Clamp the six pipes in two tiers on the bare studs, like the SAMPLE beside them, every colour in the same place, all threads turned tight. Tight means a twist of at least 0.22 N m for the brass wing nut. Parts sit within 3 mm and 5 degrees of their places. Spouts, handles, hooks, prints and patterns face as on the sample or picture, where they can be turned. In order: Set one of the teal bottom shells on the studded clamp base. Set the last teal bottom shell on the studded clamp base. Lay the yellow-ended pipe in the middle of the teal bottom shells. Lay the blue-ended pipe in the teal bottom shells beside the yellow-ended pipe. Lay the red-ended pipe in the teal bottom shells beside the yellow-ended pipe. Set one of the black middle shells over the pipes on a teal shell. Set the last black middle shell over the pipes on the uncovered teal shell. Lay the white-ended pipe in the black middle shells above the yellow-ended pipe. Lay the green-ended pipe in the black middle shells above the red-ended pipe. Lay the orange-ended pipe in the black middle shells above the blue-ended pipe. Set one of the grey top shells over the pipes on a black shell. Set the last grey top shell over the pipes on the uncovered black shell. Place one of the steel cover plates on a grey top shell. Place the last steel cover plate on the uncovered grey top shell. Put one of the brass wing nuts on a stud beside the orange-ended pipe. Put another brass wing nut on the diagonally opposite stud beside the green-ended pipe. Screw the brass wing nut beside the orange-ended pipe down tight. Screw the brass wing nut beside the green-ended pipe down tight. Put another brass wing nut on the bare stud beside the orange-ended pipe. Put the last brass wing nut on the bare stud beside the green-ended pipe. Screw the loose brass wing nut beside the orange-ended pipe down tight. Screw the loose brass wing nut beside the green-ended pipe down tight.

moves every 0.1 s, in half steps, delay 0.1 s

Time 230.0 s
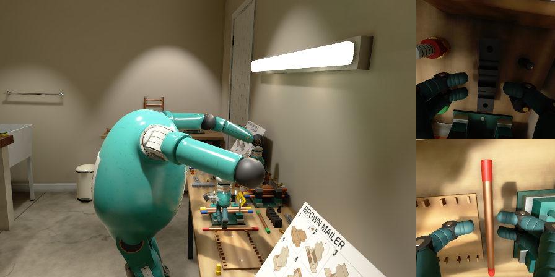C511 R520641541500600500490500600030t500476630i512523631m488524630e535565471 L571636673500600500598500519046t500532630i512469631m488469631e501555675

R541526517477500499500i500495500
R518520508489500498500i500495500m500495500
R504510501t500502500i500495500m500495500
Rt500502500i500495500m500495500
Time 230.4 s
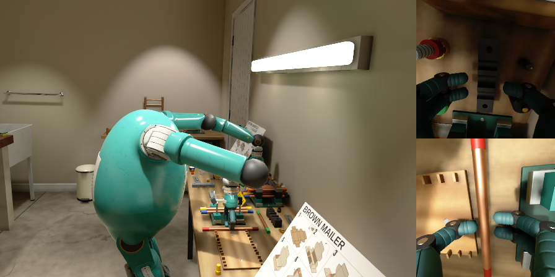C511 R528647544501599485490515598020t500481630i512517631m488518630e540568482 L572636673500600500598500519046t500532630i512469631m488469631e501555675

R500500500500500500500t500503500i500495500m500495500
Rt500504500i500495500m500495500 L500502500
R500500500t500504500i500495500m500495500
Rt500504500i500495500m500495500
